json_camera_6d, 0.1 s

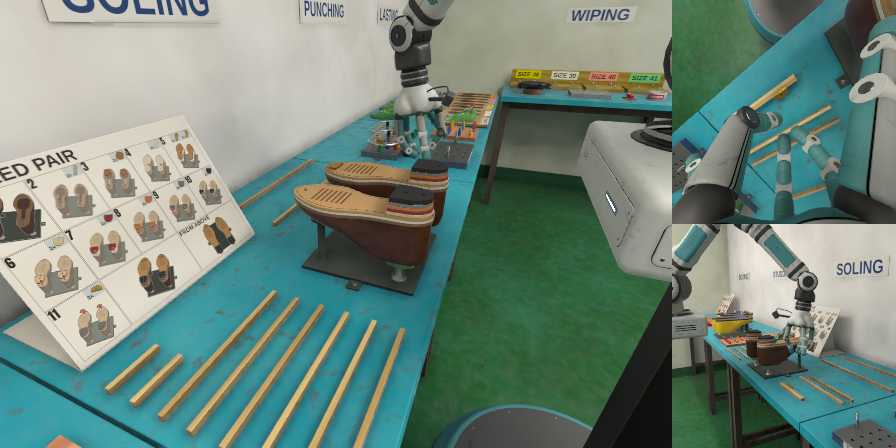R 202 -174 862, 18 90 40, -90 -1 44, 17, tips 0 -16 146, 112 -37 130, 10 13 146, -10 13 146, -111 -36 130. Base. Camera 1209, -1 -88 -48
{"arm": {"position": [0.202, -0.174, 0.862], "rotation": [-0.405, 0.436, -0.804, -0.896, -0.012, 0.444], "gripper": 0.017, "thumb": [0.000, -0.016, 0.146], "index": [0.112, -0.037, 0.130], "middle": [0.010, 0.013, 0.146], "ring": [-0.010, 0.013, 0.146], "little": [-0.111, -0.036, 0.130]}, "base": [0.000, 0.000, 0.000]}

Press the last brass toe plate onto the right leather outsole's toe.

{"arm": {"position": [0.207, -0.128, 0.890], "rotation": [-0.405, 0.440, -0.801, -0.895, -0.011, 0.447], "gripper": 0.017, "thumb": [0.000, -0.016, 0.146], "index": [0.113, -0.037, 0.129], "middle": [0.009, 0.013, 0.146], "ring": [-0.010, 0.013, 0.147], "little": [-0.113, -0.037, 0.130]}, "base": [0.000, 0.000, 0.000]}
